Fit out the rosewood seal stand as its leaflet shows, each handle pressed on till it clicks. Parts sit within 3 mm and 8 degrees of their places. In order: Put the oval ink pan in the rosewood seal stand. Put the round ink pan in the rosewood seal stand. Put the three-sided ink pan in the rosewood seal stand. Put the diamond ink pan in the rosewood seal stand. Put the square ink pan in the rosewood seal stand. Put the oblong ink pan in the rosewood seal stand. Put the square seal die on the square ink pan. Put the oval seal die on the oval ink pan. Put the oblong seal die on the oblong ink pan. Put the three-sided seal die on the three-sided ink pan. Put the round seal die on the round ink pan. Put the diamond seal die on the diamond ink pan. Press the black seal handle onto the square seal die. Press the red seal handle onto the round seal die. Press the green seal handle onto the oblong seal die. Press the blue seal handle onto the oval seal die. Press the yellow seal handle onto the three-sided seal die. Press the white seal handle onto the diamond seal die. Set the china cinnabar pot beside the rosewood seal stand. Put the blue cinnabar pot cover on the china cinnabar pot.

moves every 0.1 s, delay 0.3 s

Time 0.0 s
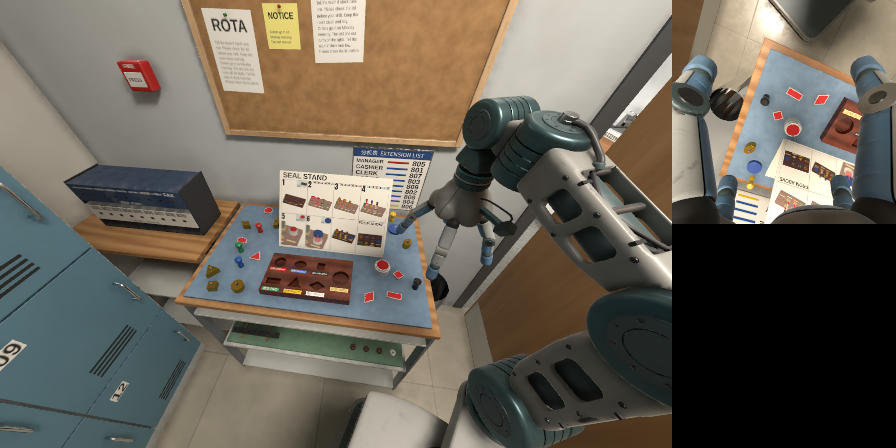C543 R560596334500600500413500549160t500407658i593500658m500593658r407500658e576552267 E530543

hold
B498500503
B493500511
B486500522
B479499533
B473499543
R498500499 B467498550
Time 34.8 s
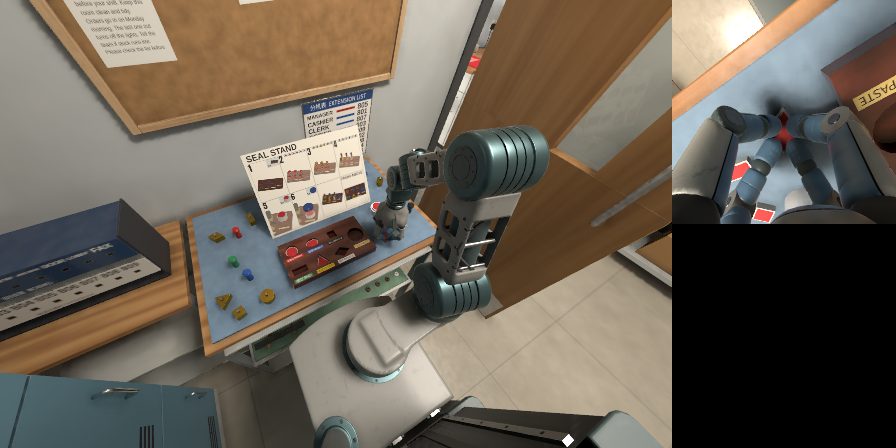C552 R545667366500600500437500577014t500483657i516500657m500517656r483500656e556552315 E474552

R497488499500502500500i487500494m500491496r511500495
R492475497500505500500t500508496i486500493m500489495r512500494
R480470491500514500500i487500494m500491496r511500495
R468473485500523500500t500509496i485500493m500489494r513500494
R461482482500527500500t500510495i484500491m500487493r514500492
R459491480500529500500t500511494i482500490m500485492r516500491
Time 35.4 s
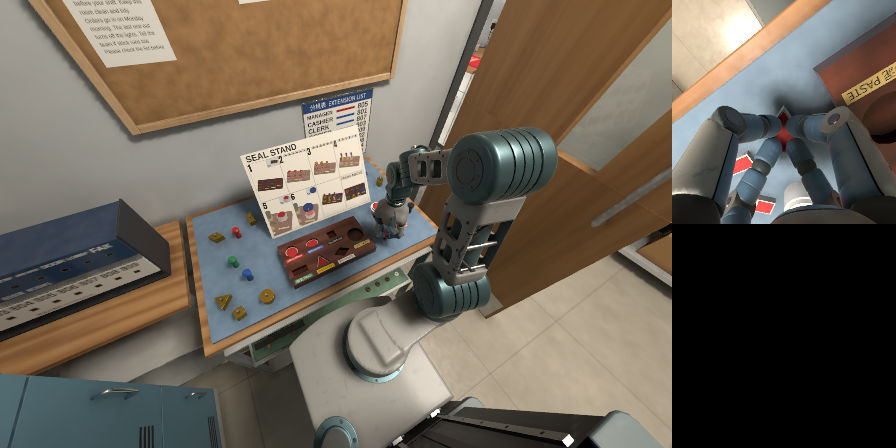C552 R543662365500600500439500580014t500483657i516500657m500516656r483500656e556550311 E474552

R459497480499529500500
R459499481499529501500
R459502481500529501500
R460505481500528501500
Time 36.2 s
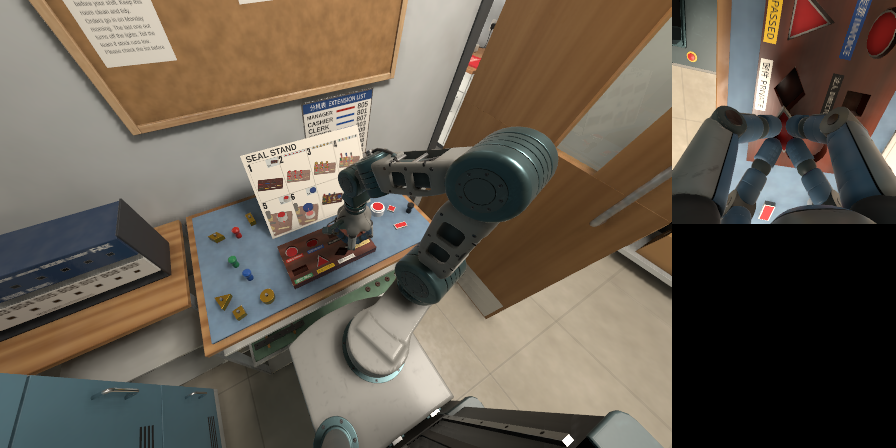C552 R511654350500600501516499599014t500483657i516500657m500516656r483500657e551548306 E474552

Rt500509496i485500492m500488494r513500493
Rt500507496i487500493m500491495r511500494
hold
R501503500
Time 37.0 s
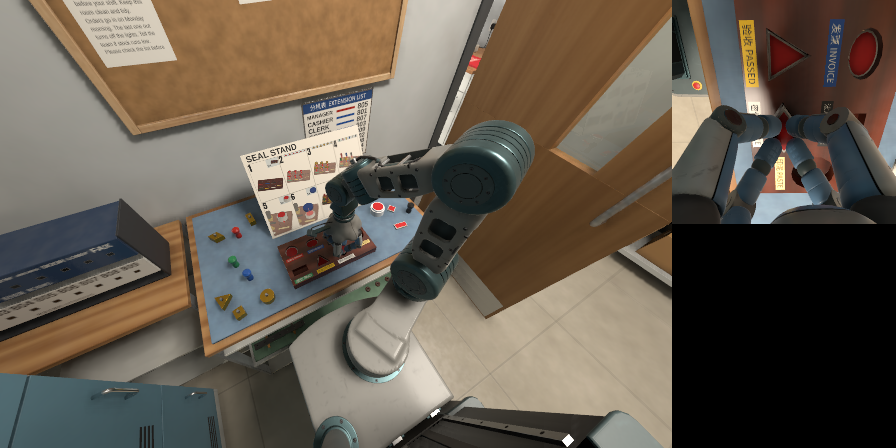C552 R505658347500600500531500595014t500483656i516500657m500517656r483500656e548548309 E474552

R500501500
hold
hold
Ri488500494
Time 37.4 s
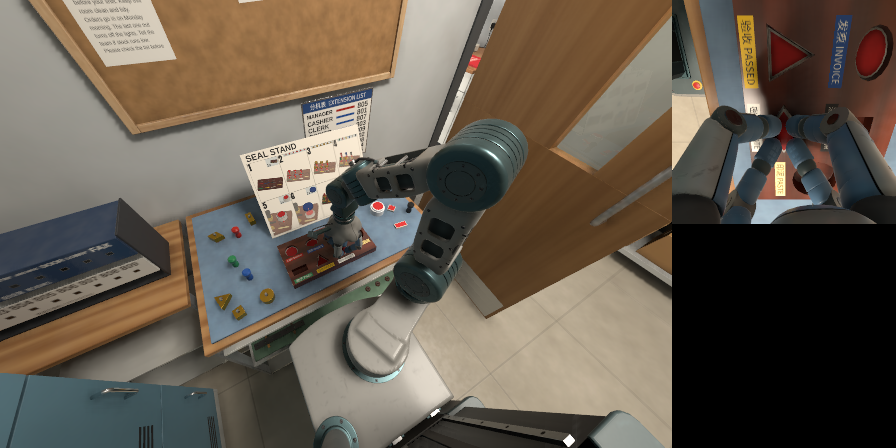C552 R505660347500600500530500595014t500483657i516500657m500517656r483500657e547549310 E474552

R499501500t500503498i493500496m500495497r506500496
R500500500t500496500i503500499m500503500r497500499
R500498500t500491501i509500500m500509501r491500501
R502492502t500490502i511500501m500510502r490500502
R505488505500501500500t500493501i509500501r492500502
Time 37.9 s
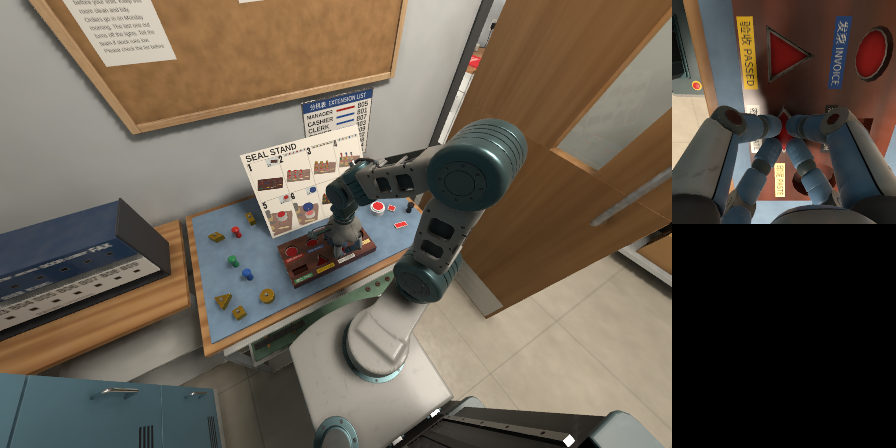C552 R505660347500600500530500595014t500483656i516500657m500517656r483500656e546549310 E474552

R514490515500503500500t500498500i504500501
R524495526500504500500i501500500
R532498533500505500500
R535499536500505499500
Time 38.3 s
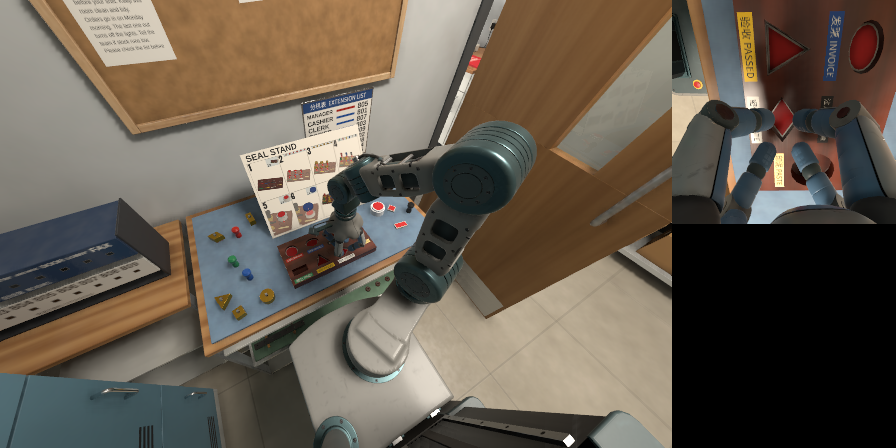C552 R507657348500600500531500595033t500473658i526500657m500526657r474500658e548548309 E474552

R536499537500506499500
R535500538501506500500
R535500537501506500500
R536500537501506499500
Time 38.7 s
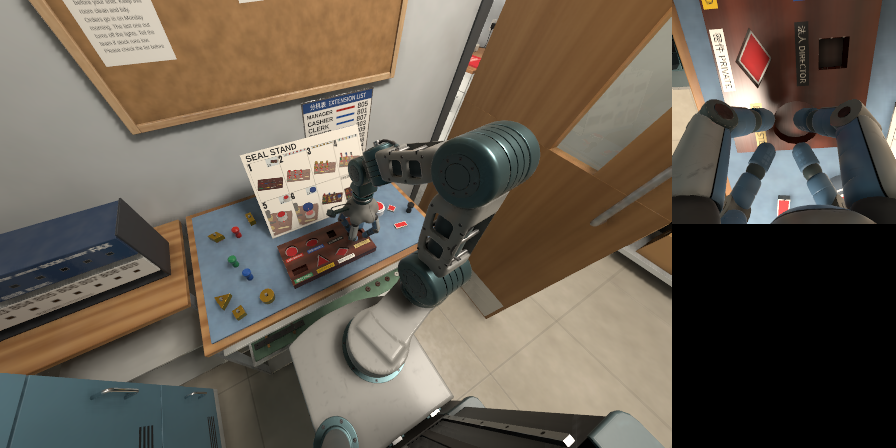C552 R520656363500600499538501593033t500474657i526500657m500526658r474500658e549549311 E474552

R535500538501505499500e507509523
R535500537501505499500
R536500537501506500500
R535501537501506500500
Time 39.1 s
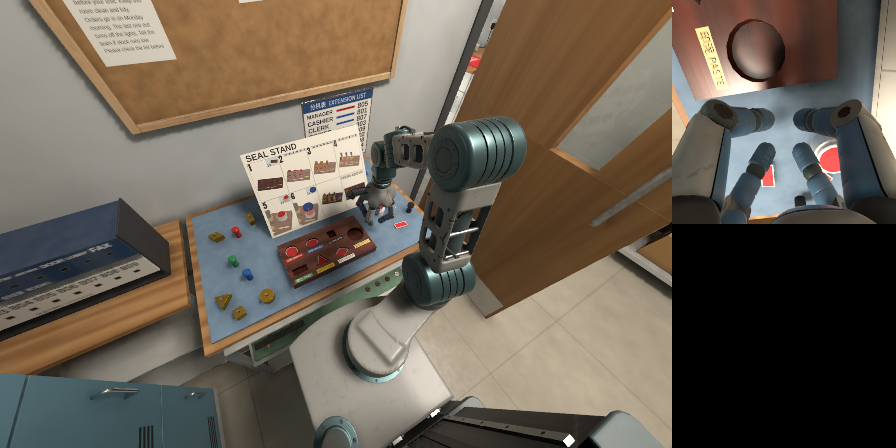C552 R536656379500600499546501589033t500474657i526500657m500526658r474500658e550551319 E474552

R531502533501505499500
R525502526501504499500
R514501515
R505500505500501500500
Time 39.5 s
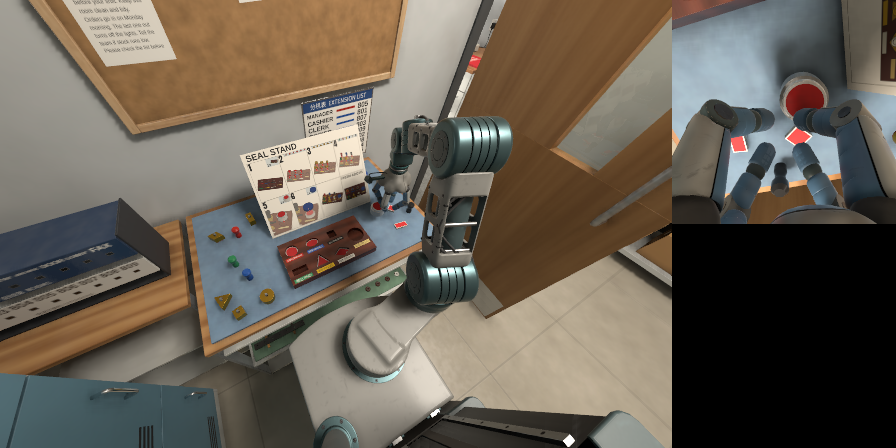C552 R551656395500600499553501585033t500474657i526500657m500526658r474500658e554556330 E474552

hold
hold
hold
hold
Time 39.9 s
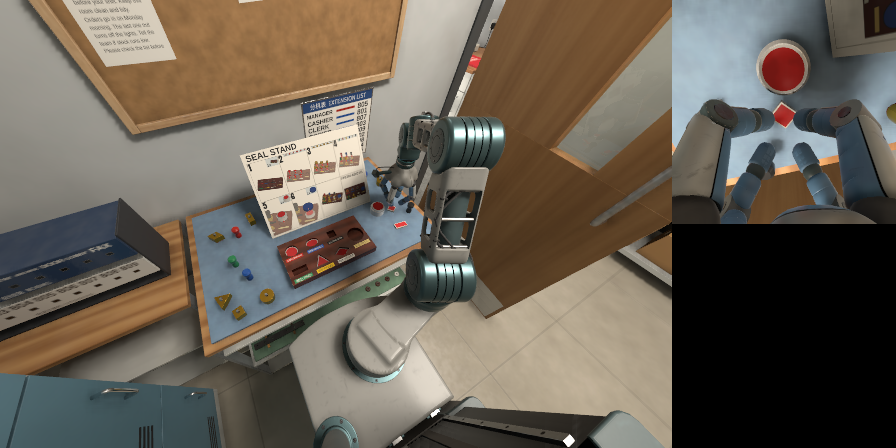C552 R556656400500600499556501583033t500474657i526500657m500526658r474500658e556558337 E474552

R499513500
R500524500
R500525500
R500519499501500500500
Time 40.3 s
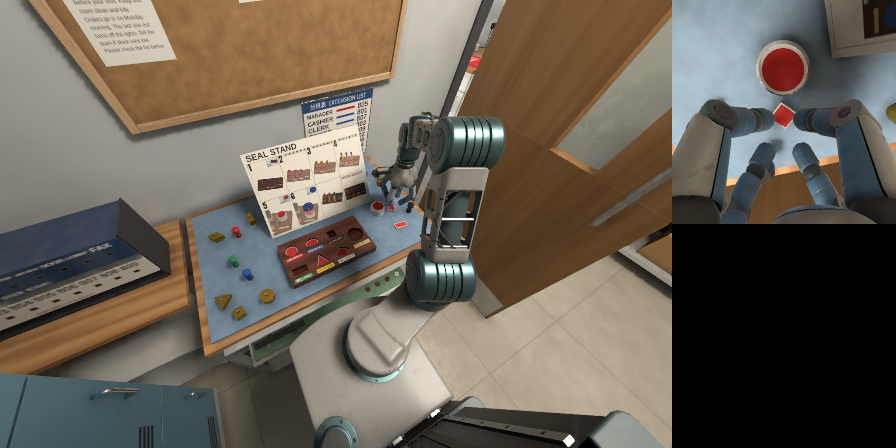C552 R556657401500600500556500583033t500474657i526500657m500526658r474500658e556558336 E474552

R500511500
R500504500
hold
hold
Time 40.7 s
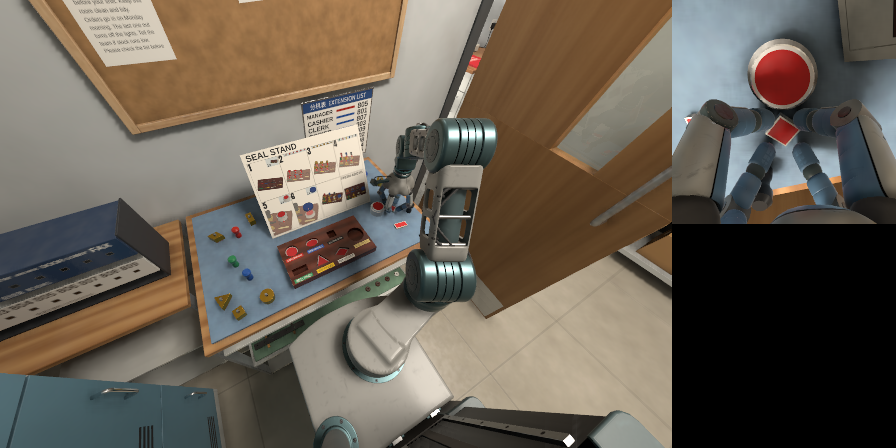C552 R556666400500600500556500583033t500474657i526500657m500526658r474500658e556561340 E474552

Rt500505500i495500500m500495500r506500500
hold
Rt500505500i495500500m500494500
Rt500505500i495500500m500494500r506500500
Rt500505500i495500500m500495500r506500500
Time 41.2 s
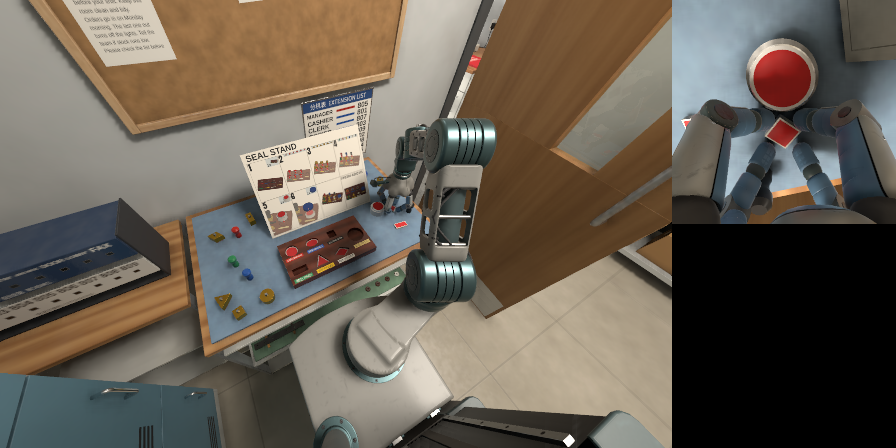C552 R556667400500600500556500583032t500475657i526500657m500526658r474500658e556561340 E474552

Rt500501499i498500499m500498499r503500499
Rt500505497i492500496m500491495r509500495
hold
Rm500492496
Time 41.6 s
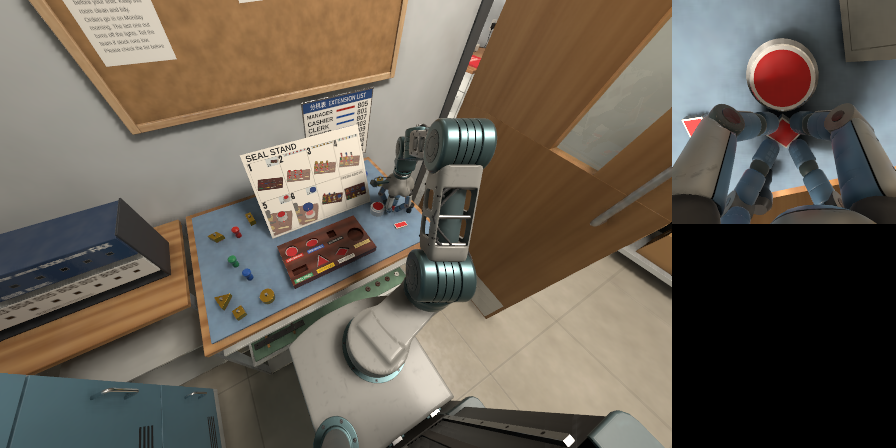C552 R556667400500600500556500583022t500480658i521500658m500521658r480500659e556561340 E474552

hold
Rt500502499i496500498m500496498r504500498
Rt500503499i494500498m500494498r506500498
Ri493500497m500493497r507500497
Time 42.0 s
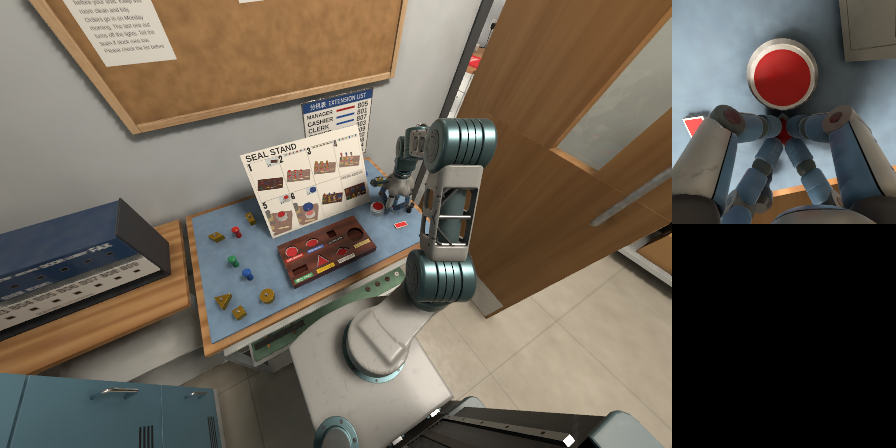C552 R556666401500600500556500583012t500484656i516500655m500515655r486500655e556561340 E474552

R499495500t500504498i492500496m500492496r508500496
R499483499i491500495m500491495r509500495
R496469498500498500500t500505498i490500495m500491495r510500495
R491460495500496500500t500506497i489500494m500490494r511500494
R482466490500492500500i488500494m500488494r512500494e496490479
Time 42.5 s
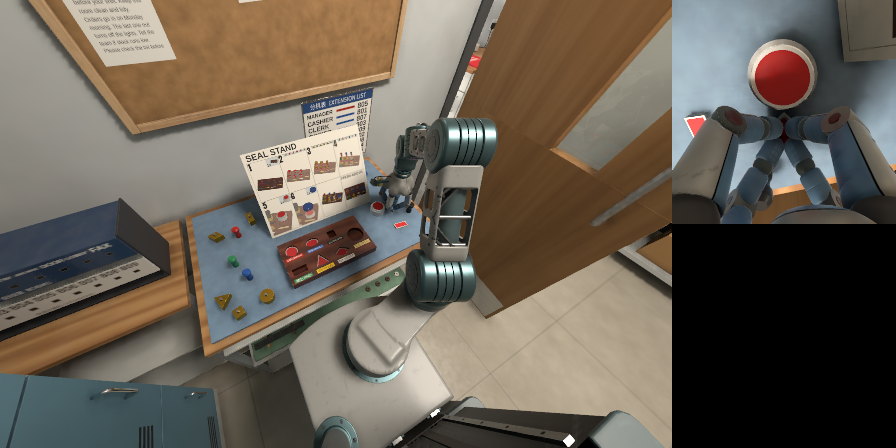C552 R556665400500600500556500583009t500485655i515500655m500514655r486500655e556561340 E474552

R472480483499487500500t500507496i487500493m500488493r513500493
R464492478499483500500
R458498476500481500500
R456500475500480500500
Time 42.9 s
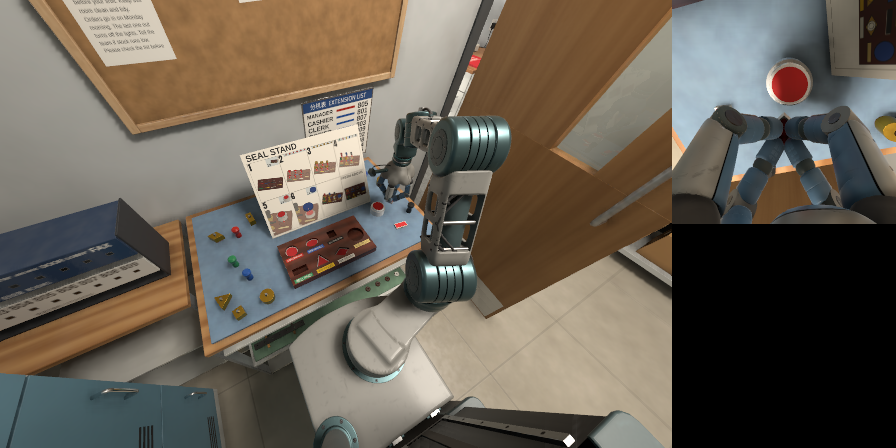C552 R550650397500600501548499588009t500485655i515500655m500514655r486500655e554556332 E474552

R456500474499480500500
R456501474499480500500
R456500474499480500500
R457500474499480500500
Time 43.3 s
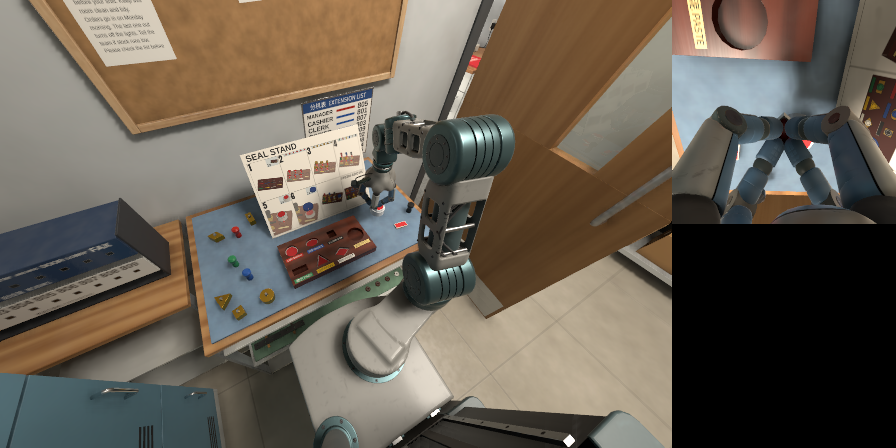C552 R532649387500600501521499598009t500485655i515500655m500514655r486500655e549552324 E474552

R456500475499480501500
R456503475500480501500
R457507475500480500500
R465513479499484500500
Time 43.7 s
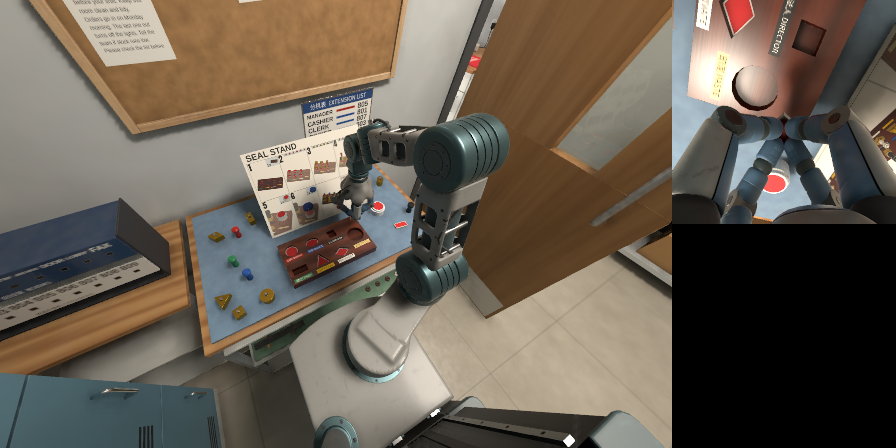C552 R514650375501600500491500600009t500485655i515500655m500514655r486500655e545550320 E474552

R477519487499490501500
R490518493500495501500
R497509497500498500500
hold
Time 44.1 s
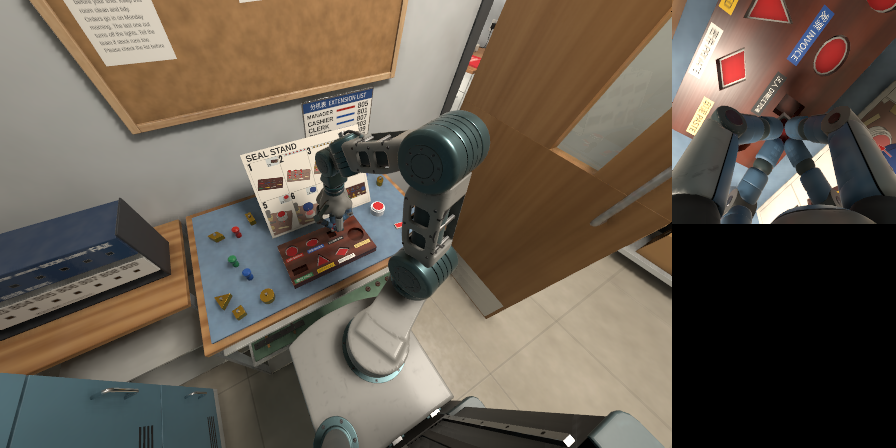C552 R499653366501600500468500595009t500485655i515500655m500514655r486500655e539550319 E474552

hold
hold
R501503501500495501500
R501506501500490501500
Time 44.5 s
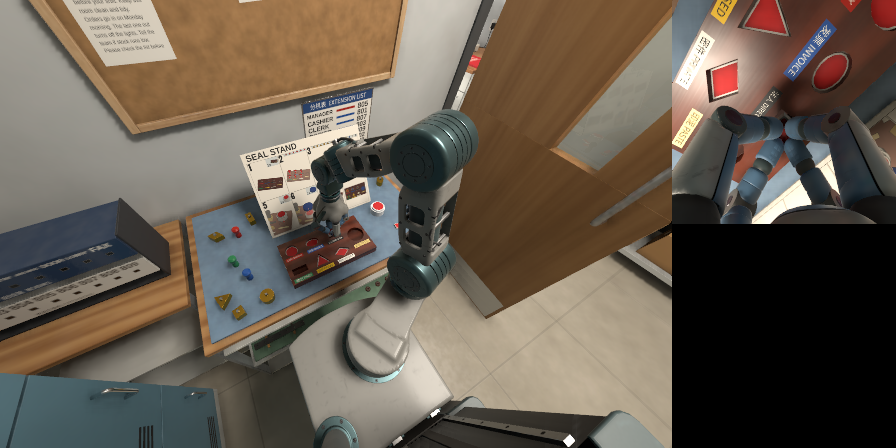C552 R496657364500600500463500593009t500485655i515500655m500514655r486500655e536551321 E474552

R501508501500492500500
R500507500
R500504500
hold
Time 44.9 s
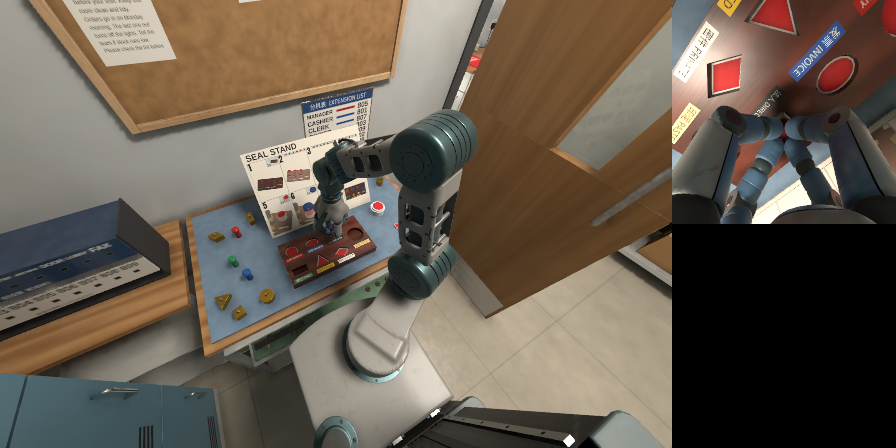C552 R496659365499600500455500589009t500485655i515500655m500514655r486500655e536551322 E474552

hold
Ri488500493r512500493
R500501500t500500498i495500496m500496496r504500496
R500500500t500488502i510500501m500511501r489500501
R501498500t500480502i520500502m500521502r479500502
R503492501t500481503i522500503m500522504r478500503
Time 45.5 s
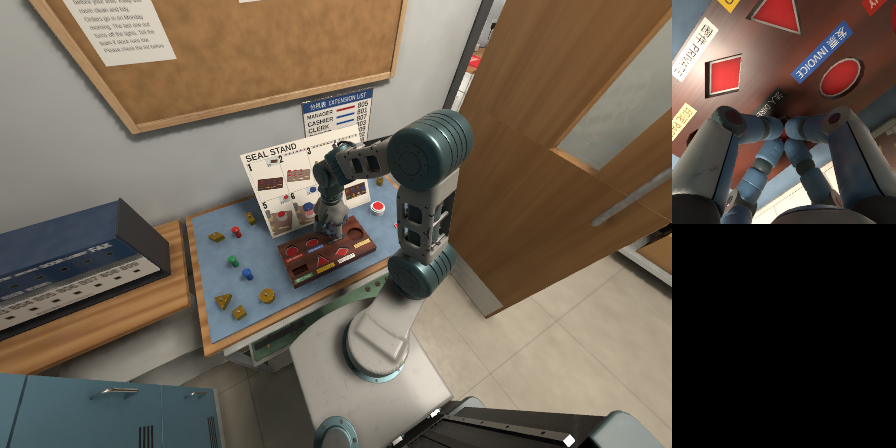C552 R496661365500600500454500589009t500485655i515500655m500514655r486500655e535551323 E474552

R508488502i515500502
R523490505500501500500
R538494508500502500500
R548497510500503500500m500501500
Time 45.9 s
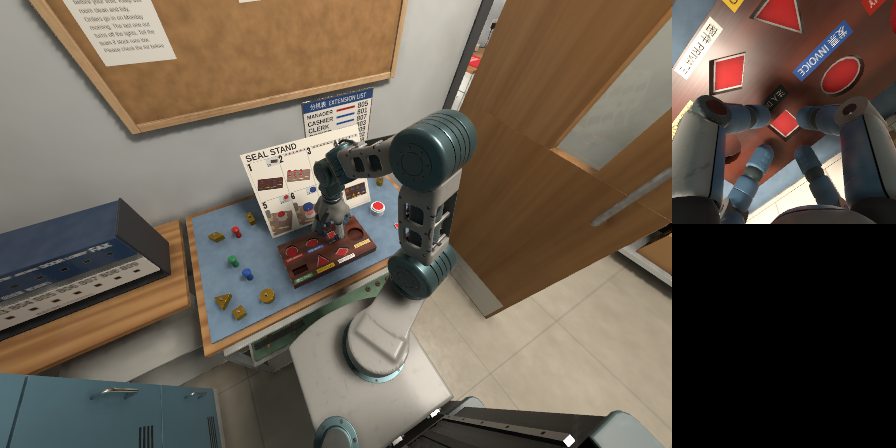C552 R497658365500600500454500589046t500466657i533500657m500532657r468500657e536551322 E474552

R552499511500503500500e523502492
R553500512500503500500e522502494
R554500511500503499500e519502496
R553500512500503499500
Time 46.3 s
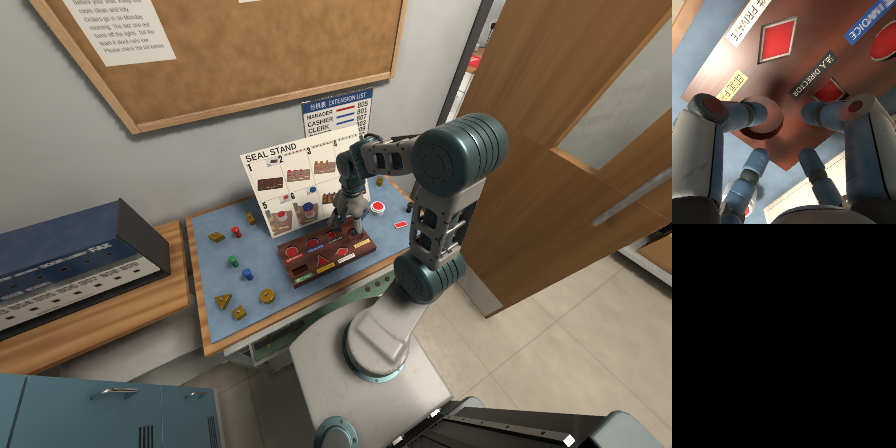C552 R514656369499600500457500590052t500465657i536500657m500536658r464500657e543550318 E474552

R553500512500503500500
R553500511500503500500
R552500511500503499500
R546500510500503499500
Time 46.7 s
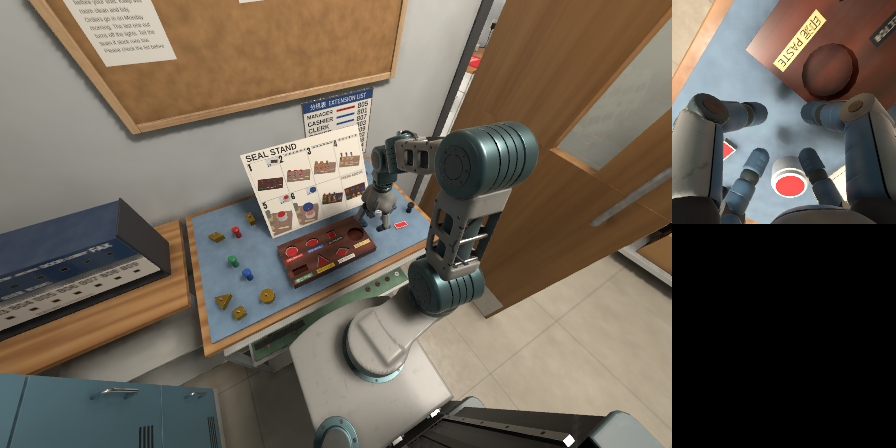C552 R537656374500600500461500592052t500465657i536500657m500536658r464500657e552551316 E474552

R538500509
R523501505501501499500
hold
hold
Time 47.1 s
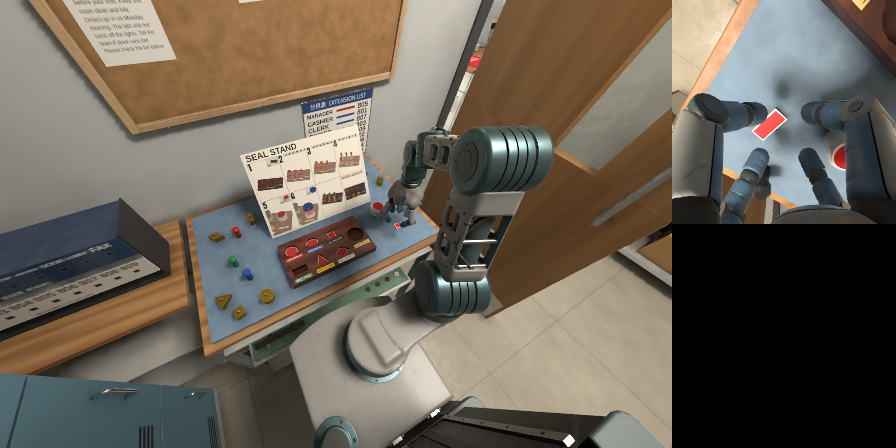C552 R558656378499600499465500594052t500465657i536500657m500536658r464500657e559552317 E474552

hold
R500512500t500505500i495500500m500495500r504500500
R500524500
R500525500i495500500m500495500r504500500
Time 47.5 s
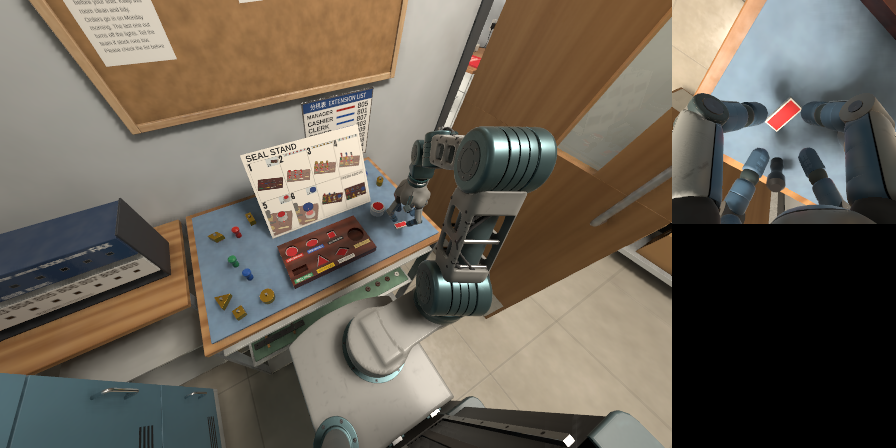C552 R562656379500600500465500594052t500465657i536500657m500536658r464500657e561553318 E474552

R500519499t500505500i495500500m500495500r504500500
R499510499t500505500i495500500m500495500r504500500
Ri495500500m500495500r504500500
R500500500t500505500i501500500m500495500r504500500
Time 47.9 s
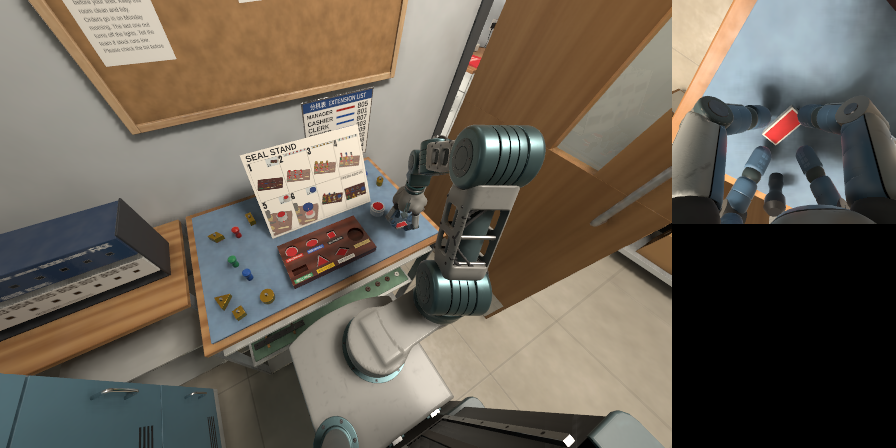C552 R562665379500600500465500594043t500469657i531500657m500531658r468500657e560554322 E474552

Rt500505500m500495500r499500500
Rt500505500m500495500r499500500
Rt500505500m500495500
Rt500505500m500495500
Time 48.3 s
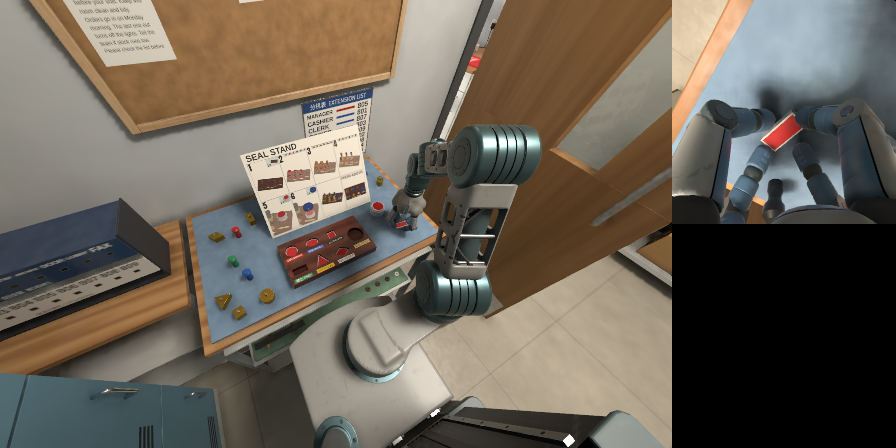C552 R561667379500600500465500594031t500475657i529500658m500526658r470500658e560555324 E474552

Rt500505500m500495500
Rt500505500m500495500
Rt500500499m500495500
Rt500499500m500495500
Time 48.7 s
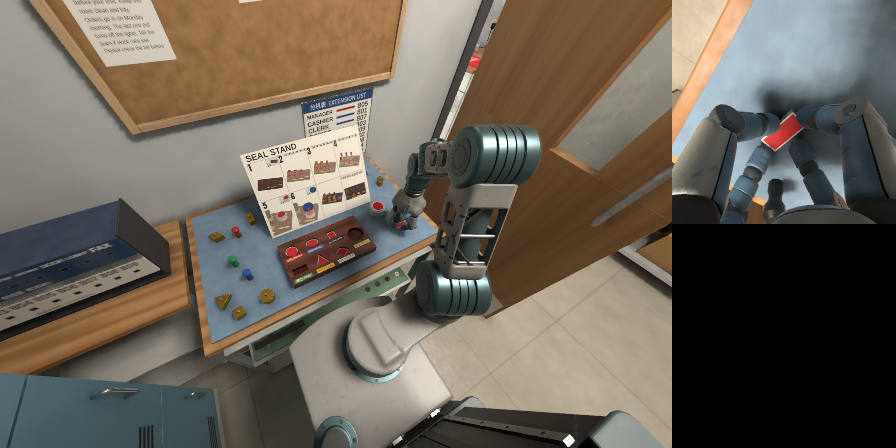C552 R561667379500600500465500594021t500481657i530500657m500521658r469500658e560555324 E474552

Rt500504499i496500499m500496498r505500499
Rt500507498i492500497m500493496r509500497
hold
R500501500t500506497
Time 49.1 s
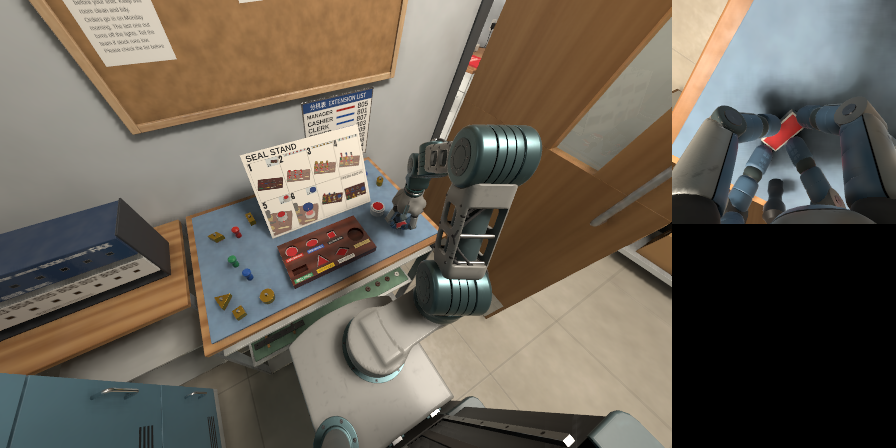C552 R561667379500600500465500594015t500482657i530500657m500516658r469500658e560555324 E474552

Rt500504498i495500498m500495497r505500498
Rt500503499i495500499m500495498r504500499
Rt500504498i494500498m500494497r506500498
Ri493500497m500493496r507500497
